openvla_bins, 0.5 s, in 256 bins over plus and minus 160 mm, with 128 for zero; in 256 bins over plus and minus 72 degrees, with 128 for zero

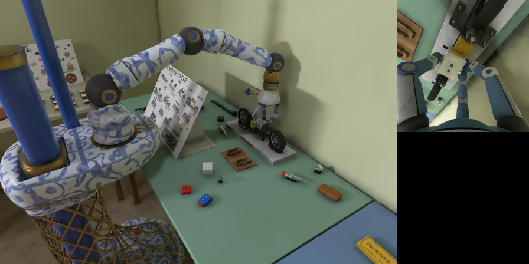R 283 -47 1126, -1 85 53, 86 -27 44, 28, tips 0 -51 147, 7 3 145, -6 3 145. Base. Camera 674, -3 -84 -54

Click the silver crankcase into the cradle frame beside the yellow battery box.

128 135 133 128 128 129 24 128 128 128 128 128 128 128 128 128 128 128 128
